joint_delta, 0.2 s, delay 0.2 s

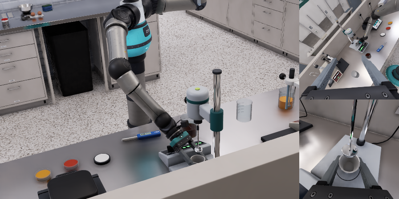R joints 49 61 -102 71 -24 -30 -45, 475 -471 49, 76 -29 -59, -37 -93 -2, 53. L joints 74 46 -24 116 -74 88 -30, 366 65 568, 27 -78 -56, -91 -2 -42, 80. Torso joints 488. Camera 829 -1704 980, -36 82 -45, 92 38 -7

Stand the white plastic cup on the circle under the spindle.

R496499501499495499504527
